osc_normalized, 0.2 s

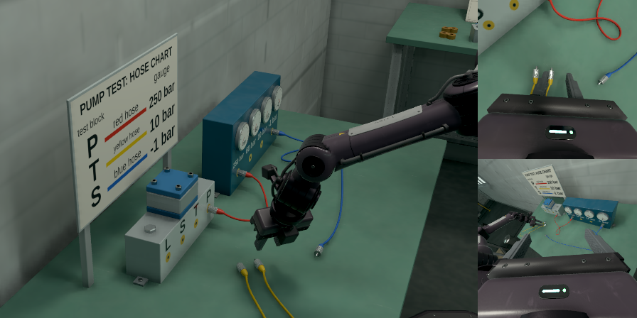R 361 -58 514, 44 75 -50, 66 -64 -38, 110. L 416 565 70, 39 -31 -87, -61 -79 1, 34. Base. Camera -76 1661 887, 41 -79 -46, -88 -48 4

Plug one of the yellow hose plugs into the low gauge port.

[0.000, 0.000, 0.000, 0.000, 0.000, 0.000, -1.00, -0.063, 0.174, -0.012, 0.004, -0.003, -0.067, 0.37, 0.000, 0.000, 0.000]
